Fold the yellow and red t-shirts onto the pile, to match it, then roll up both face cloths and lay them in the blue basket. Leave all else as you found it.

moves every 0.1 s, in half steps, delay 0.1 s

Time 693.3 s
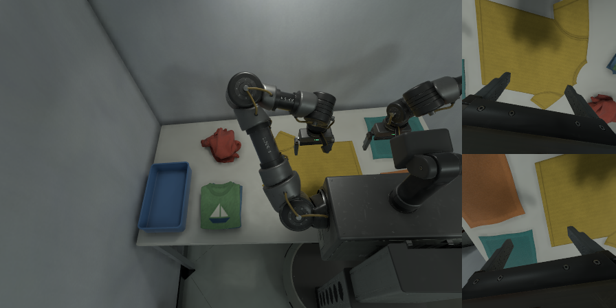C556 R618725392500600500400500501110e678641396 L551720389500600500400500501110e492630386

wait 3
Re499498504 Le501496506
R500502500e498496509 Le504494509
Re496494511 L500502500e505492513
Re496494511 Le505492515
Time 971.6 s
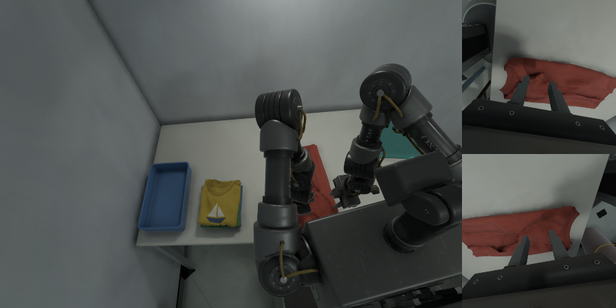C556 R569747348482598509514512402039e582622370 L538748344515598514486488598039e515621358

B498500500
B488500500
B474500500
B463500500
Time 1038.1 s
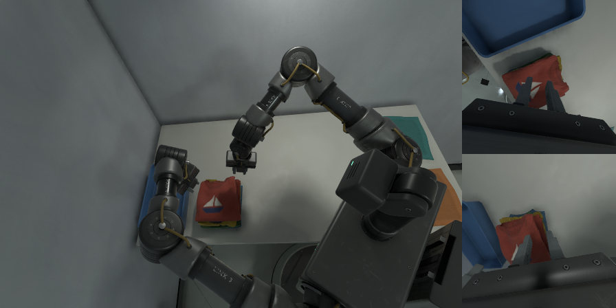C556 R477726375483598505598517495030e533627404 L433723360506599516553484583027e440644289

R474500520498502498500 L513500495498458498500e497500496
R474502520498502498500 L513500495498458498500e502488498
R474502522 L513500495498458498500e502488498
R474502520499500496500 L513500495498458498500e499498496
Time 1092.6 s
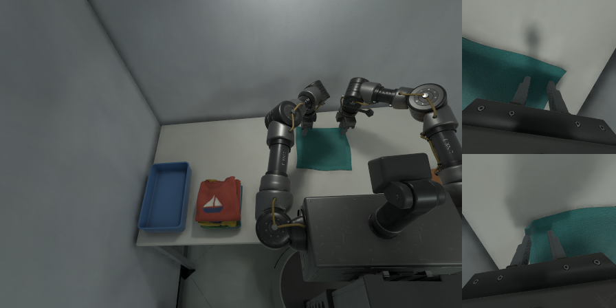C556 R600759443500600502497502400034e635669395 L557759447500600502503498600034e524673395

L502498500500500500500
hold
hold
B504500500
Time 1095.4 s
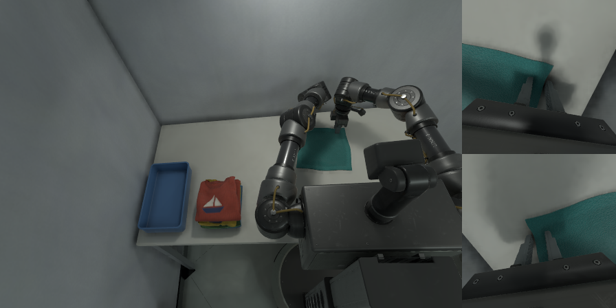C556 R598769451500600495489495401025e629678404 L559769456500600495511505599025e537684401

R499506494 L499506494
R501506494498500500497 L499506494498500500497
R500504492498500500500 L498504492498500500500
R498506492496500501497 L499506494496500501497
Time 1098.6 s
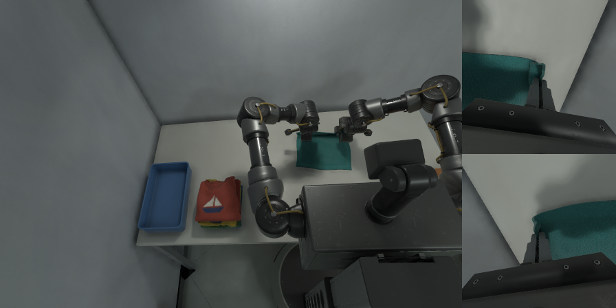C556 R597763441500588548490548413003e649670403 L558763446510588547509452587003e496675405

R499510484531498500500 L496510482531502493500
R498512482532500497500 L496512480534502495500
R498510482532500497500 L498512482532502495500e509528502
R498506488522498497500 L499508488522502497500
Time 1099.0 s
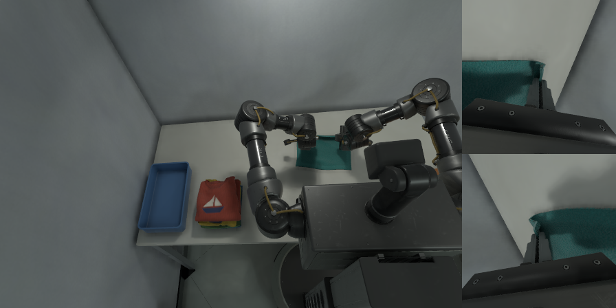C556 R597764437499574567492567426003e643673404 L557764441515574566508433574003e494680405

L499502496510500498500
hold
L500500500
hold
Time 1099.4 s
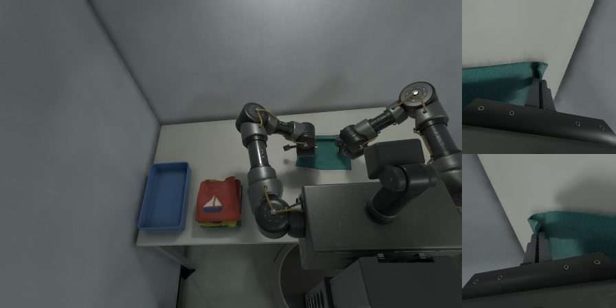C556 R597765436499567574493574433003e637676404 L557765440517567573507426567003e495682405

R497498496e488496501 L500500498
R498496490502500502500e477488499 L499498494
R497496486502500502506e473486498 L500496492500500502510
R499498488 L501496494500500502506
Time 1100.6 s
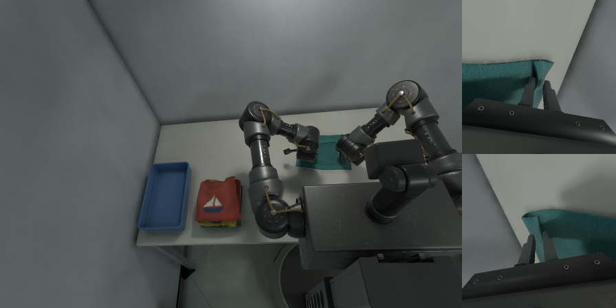C556 R596764428499566575492575434016e624670402 L557764433516567573507426567017e498681405

R502478502469504500512e584456499 L500478500471498506505
R502474510464502502500e589456494 L501474504465498507500
R501476512464502502503e582468493 L501476506464498505503
R499482515465500501500e566476492 L502482508466498505500
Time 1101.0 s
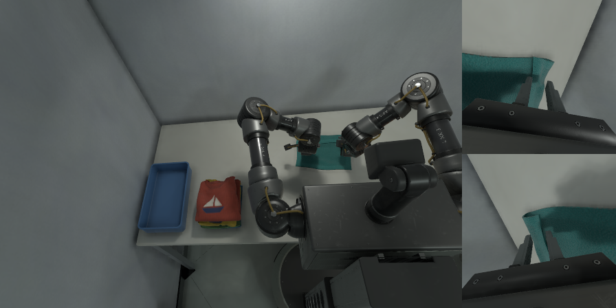C556 R596760428500578562491562422028e635662402 L556760432513579560509439578028e496674405

R499492515465500501503e548488494 L502492512467498507503
R502494518465500501500 L502494518467500507500
R502494520465502501503 L502494520467500507503
R502494520467502501500 L502496520469498507500
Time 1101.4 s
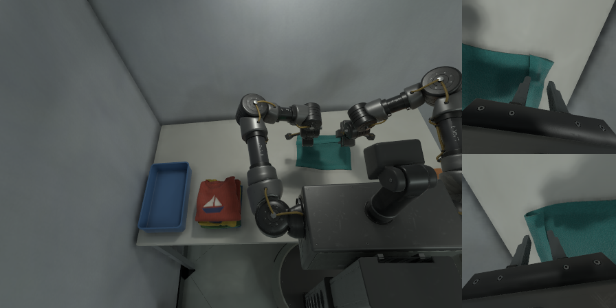C556 R596758431500591542490542410034e645659400 L557758435509591540510459591034e496669404

R502498518467502501503 L502496520469498507503
R503498516467502501500 L502498518467498507500
R503500514467502501500 L501500516467500507500
R500502510465500501500 L502504510467500507500e562498501
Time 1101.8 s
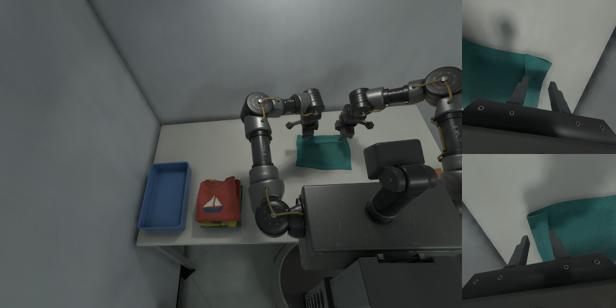C556 R597757435500598520489520403040e646659401 L557757439504598519511480597040e501669404

R500504508465500501500 L502504508467500507500e567496498
R502504508465500501500 L499504506467500507500e583502497
R501504504472500502503 L501502504473500506500
hold
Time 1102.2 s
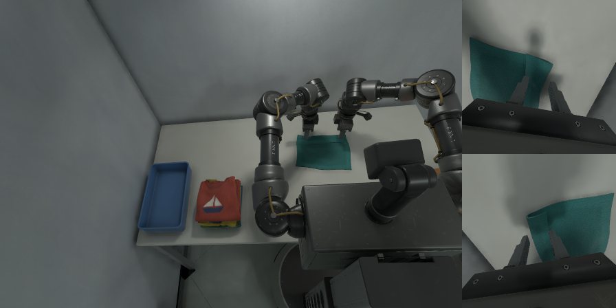C556 R597757436499600497489497401040e641663402 L557758441499600496511504599040e514669404

L500500500
hold
hold
hold
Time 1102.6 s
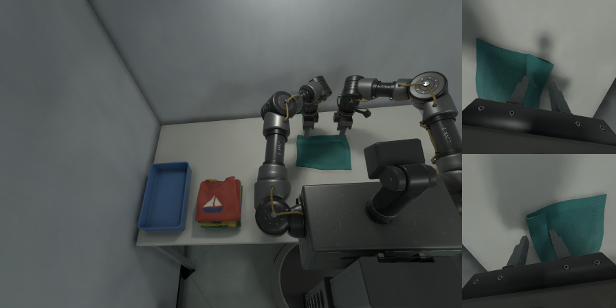C556 R597758437499599490489490401043e638664402 L557758441498599490511511599040e519670404

hold
hold
R500514498504500499507 L499514494504500499514
R499530496508500498515 L499528488507498496527
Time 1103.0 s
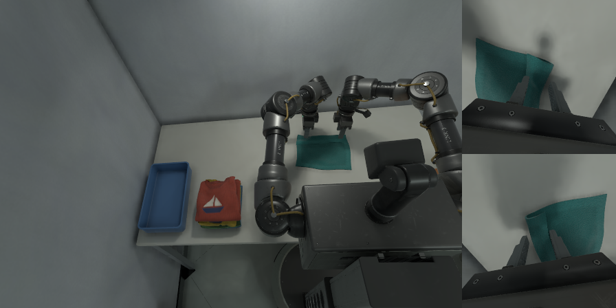C556 R597758437499599490489490401043e638664402 L557758441498599490511511599040e519670404

R499540496510500498500 L499538488509498496500
R500536498508500498510 L500536492510500498522
R500532498506500499500 L499534496506500499500
R502530498 L502530498
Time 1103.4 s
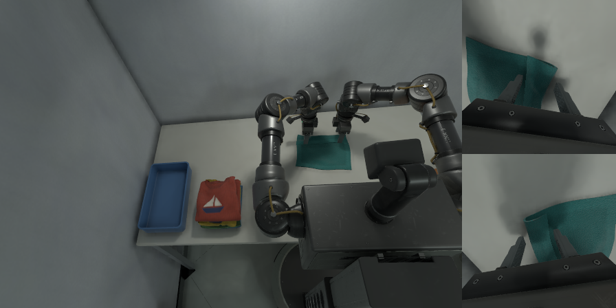C556 R597764436500600495489495401058e639668403 L557764439500600495510505599067e513673405

R502522498 L500520500
R500514500 L500514498
hold
hold
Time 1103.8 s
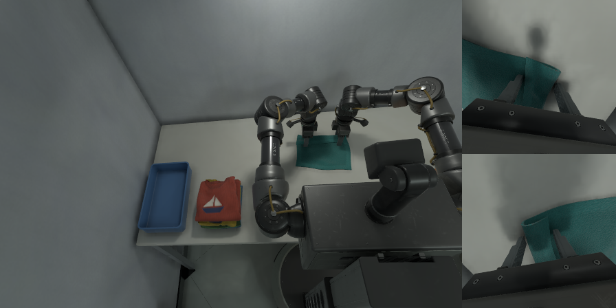C556 R597769436500600497489497401055e639671404 L557769439500600496510504599064e513676405

hold
hold
R500500500500498502497 L499500504500500502497
R500500500498498502500 L499500506
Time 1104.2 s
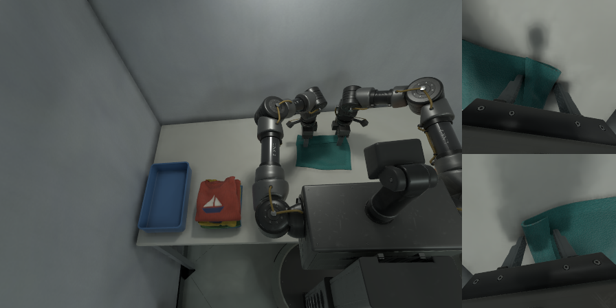C556 R597769436500600496489497401055e639671404 L557769439500600496510504599064e513677405

R500500502 L502500508
R500500502498500500497 L501500506498502500497
R498500502 L501500506498502500497
R500500502498500500497 L501500506498500500500
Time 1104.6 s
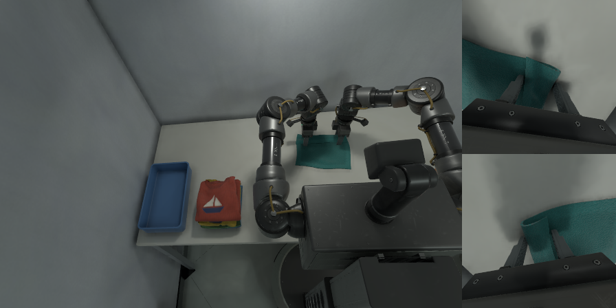C556 R597769436499600495490495401049e640671404 L557769440499600495511505599058e515677405

R500500502 L501500506498500500497
R500500502498500500497 L499500506
R500500502 L499500506500500500497
R500500502498500500497 L501500506
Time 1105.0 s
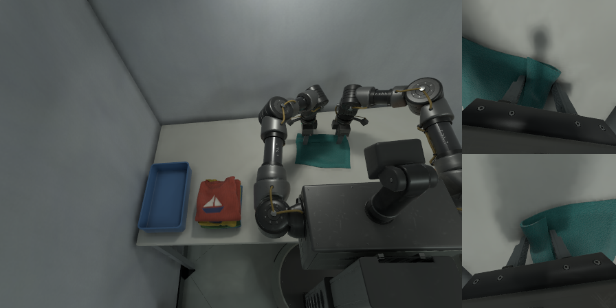C556 R597769437499600494490494401043e639671404 L557769441499600494511506599052e517677405

R500500502 L501500506498500500497
R500500502498500500497
L501500504498500500497
R500500502500500500497
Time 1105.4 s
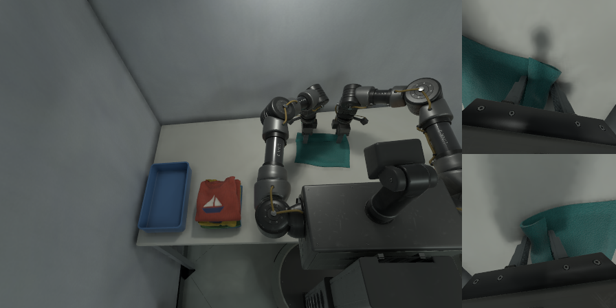C556 R597769437499600493490493401037e639672404 L558769442499600493511507599046e519677405

L500500500500500500497
R500500500500500500497
L500498500500500500497
R500500500500500500497
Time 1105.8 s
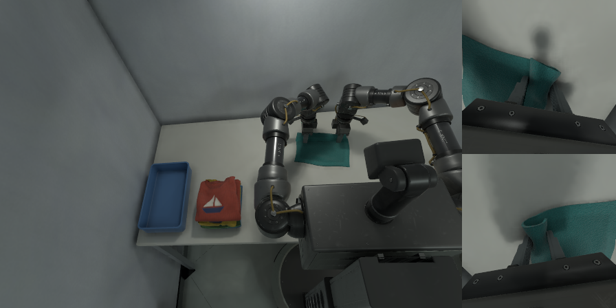C556 R597769437499600493490493401031e638672404 L558769442499600493511507599040e519678405

L500500500500500500497
R500500500500500500497
L500500500500500500497
R500500500500500500497
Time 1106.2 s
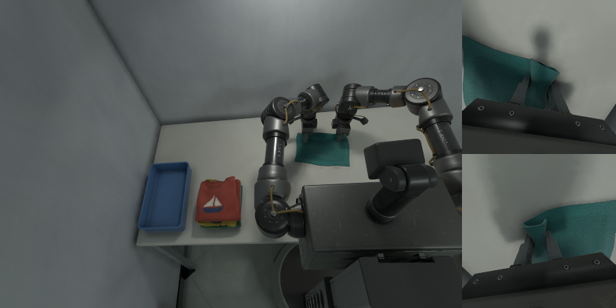C556 R597769437499600493490493401026e638672404 L558769442499600493511507599034e519678405

L500500500500500500497
R500500498500500500497
L500500500500500500497
hold
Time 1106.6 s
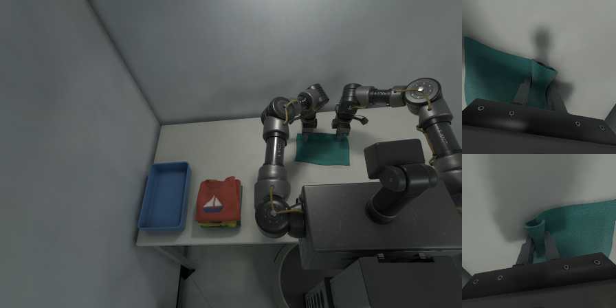C556 R597769437499600493490493401020e638672404 L558769442499600493511507599029e519678405

L500500500502500500497
hold
R500498500502500498500 L500498498
R500498500502500498503
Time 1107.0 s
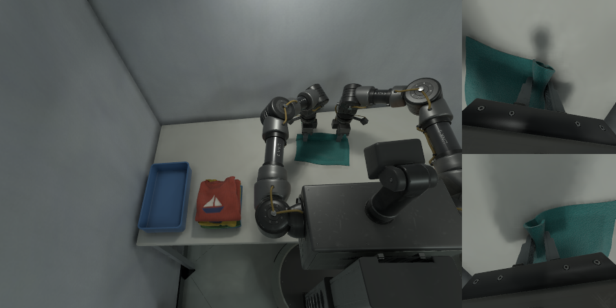C556 R597769437499600493490493401020e638672404 L558769442499600494511506599026e518677405

R500498500 L500498498
R500498500 L500498500500500500497
R500498500502502500497e498490498 L500496500502500500496
Re498492498
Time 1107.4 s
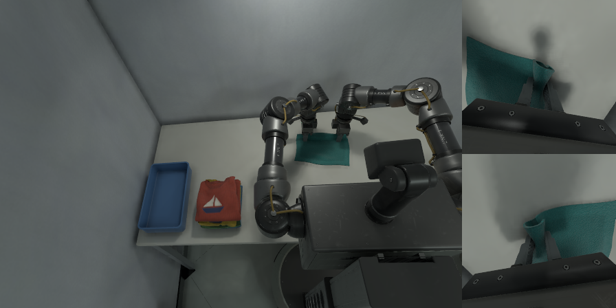C556 R597768437500600494490494401023e638671404 L558768442499600494511506599022e518677405

R500498498500500500500 L500498498500500500503e498494500
Le504492499
L502500500500500500500
hold
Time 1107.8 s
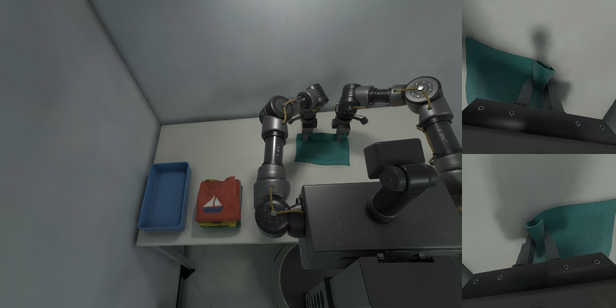C556 R597768437500600494489494401020e638670403 L558768442499600494511506599025e518676405

hold
R500500500500500500503
R500500500
hold
hold
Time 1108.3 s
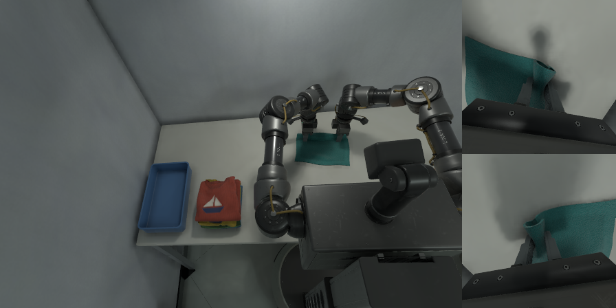C556 R597768437500600494489494401023e638670403 L558768442499600494511506599025e518676405

R500492500504500499497 L498492500502500500496
R498486502506500501492 L498486502504500499490
R500482502508500500500 L500484502506500499500
R500486502506500499492 L500486502506500499494
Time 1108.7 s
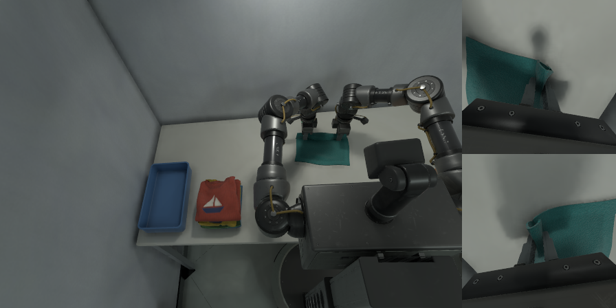C556 R597767437500600497489496401015e639669403 L558767442500600496511504599015e517675405

R500490502506500499500 L500490502506500499500
R498494502 L498494502506500501497
L500498500
R500500502502500500500
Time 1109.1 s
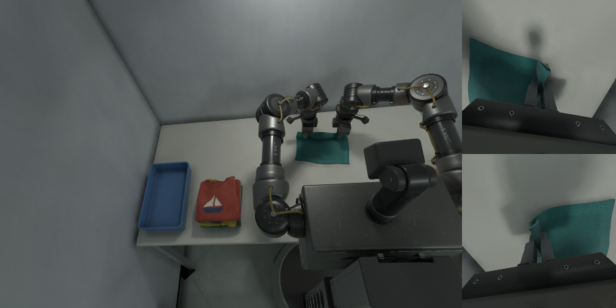C556 R597765438500600500489500401009e640667403 L558765443500600500511500599008e514673405

hold
R500500500500500500495
R500500500500500500495
R500500500500500500495 L500500500
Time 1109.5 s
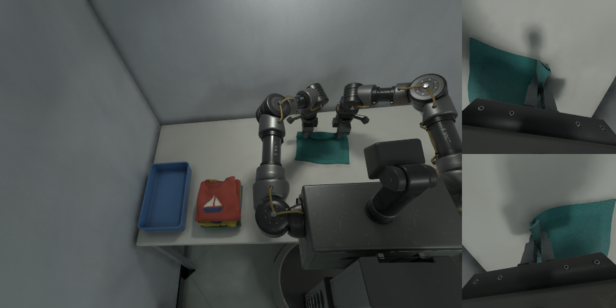C556 R597765438500600500489500401009e640667403 L558765443500600500511500599008e515673405

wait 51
R500498500
R500494502502500500500 L500496502502500500500
R500490502506500501500 L501492504506500499500
R501486504508500500500 L499484504507500496500
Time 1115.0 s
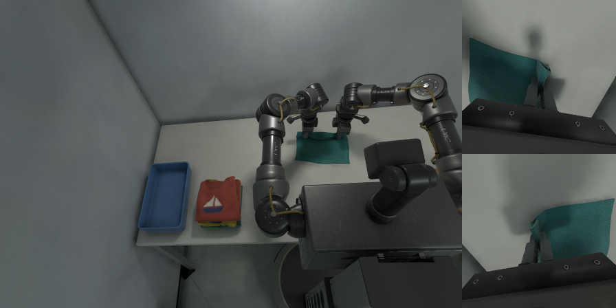C556 R597765438500600501489501401007e640667403 L558765443500600501511499599008e515673405

R501482504508500500500 L499482504508500498500
R501486504 L499486504
L500494502502500500500
hold
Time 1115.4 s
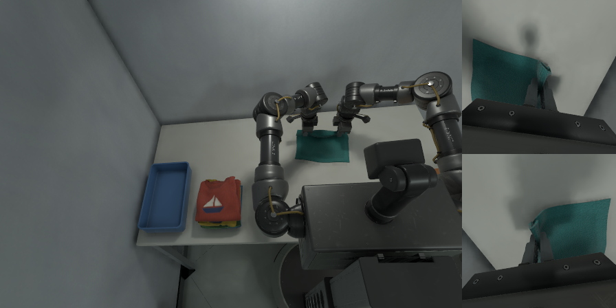C556 R597762439500600506489506401007e642664402 L558762444501600505511495599008e512671405

hold
hold
R500484500498500500500 L500484500498500500500
R500472502494500499500 L502472502494500501500
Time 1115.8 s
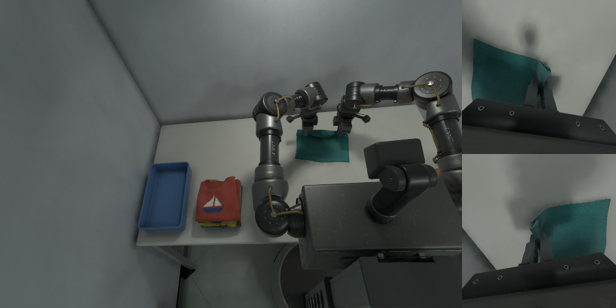C556 R597762439500600505489505401007e642664402 L558762444501600505511495599008e512671405

R500468502492500500500 L502468502492500502500
R500476502492500500505 L500478502492500502500
R500484502 L499484504
R499492504498500500508 L501490504498500500507
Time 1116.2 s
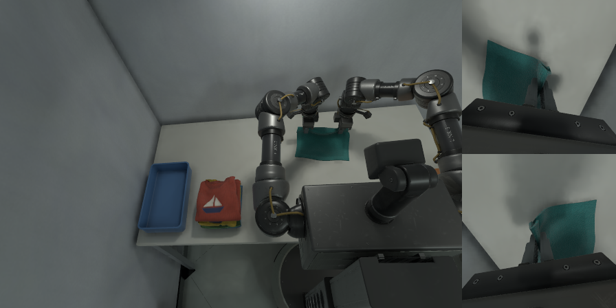C556 R597757439500600501489501401007e640662402 L558757444500600501511499599008e514668404

R499496504 L501496504
R501496506 L501496504
R501496506 L501498506
R501498504 L501498504
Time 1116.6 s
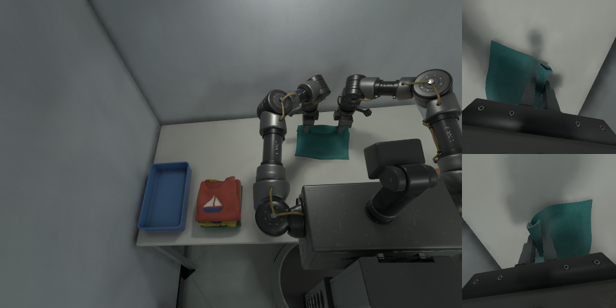C556 R597755440500600500489500401015e640661402 L558755445500600500511500599015e516667404

R501498504 L501498504
R501498504 L499496504
hold
hold
